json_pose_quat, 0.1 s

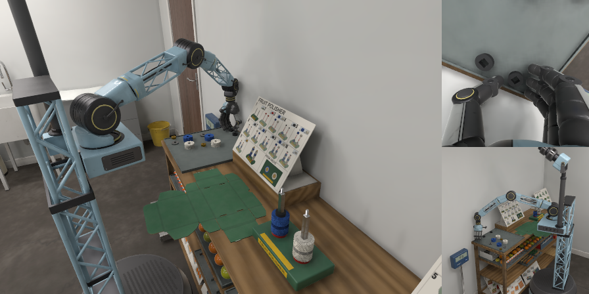R 876 301 34, -1 -1 -100, -21 98 -1, 45, tips 0 -36 176, 30 33 178, 0 33 178, -30 33 178. Base. Camera -86 -1053 740, 48 75 -45, 83 -56 -5
{"arm": {"position": [0.876, 0.301, 0.034], "rotation": [0.005, 0.107, -0.994, 0.003], "gripper": 0.045, "thumb": [0.000, -0.036, 0.176], "index": [0.030, 0.033, 0.178], "middle": [0.000, 0.033, 0.178], "ring": [-0.030, 0.033, 0.178]}, "base": [0.000, 0.000, 0.000]}

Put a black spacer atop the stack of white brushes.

{"arm": {"position": [0.876, 0.301, 0.030], "rotation": [0.003, 0.107, -0.994, 0.003], "gripper": 0.046, "thumb": [0.000, -0.035, 0.176], "ring": [-0.030, 0.032, 0.178]}}
